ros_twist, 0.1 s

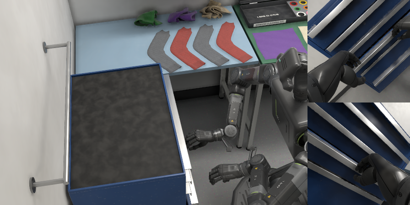R 467 -203 632, 74 0 -67, 67 0 74, 13, tips 15 33 125, 21 61 126, 4 60 125, -13 61 122, -27 64 109. L 383 58 712, 33 -9 -94, -91 24 -34, 44, tips 15 -17 124, 21 -77 125, 4 -76 125, -13 -77 121, -28 -79 109. Base. Camera 726 1044 2286, -5 -70 -72, -99 14 -6

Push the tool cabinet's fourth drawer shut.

right_twist: {linear: {x: 0.018, y: 0.000, z: 0.000}, angular: {x: 0.00, y: 0.00, z: 0.00}}
right_gripper: {position: 0.015}
right_thumb: {thumb_x: 0.000, thumb_y: 0.000, thumb_z: 0.000}
right_index: {index_x: 0.000, index_y: 0.000, index_z: 0.000}
right_middle: {middle_x: 0.000, middle_y: 0.000, middle_z: 0.000}
right_ring: {ring_x: 0.000, ring_y: 0.000, ring_z: 0.000}
right_little: {little_x: 0.000, little_y: 0.000, little_z: 0.000}
left_twist: {linear: {x: 0.000, y: 0.000, z: 0.000}, angular: {x: 0.00, y: 0.00, z: 0.00}}
left_gripper: {position: 0.044}
left_thumb: {thumb_x: 0.000, thumb_y: 0.000, thumb_z: 0.000}
left_index: {index_x: 0.000, index_y: 0.000, index_z: 0.000}
left_middle: {middle_x: 0.000, middle_y: 0.000, middle_z: 0.000}
left_ring: {ring_x: 0.000, ring_y: 0.000, ring_z: 0.000}
left_little: {little_x: 0.000, little_y: 0.000, little_z: 0.000}
cmd_vel: {linear: {x: 0.000, y: 0.000}, angular: {z: 0.00}}
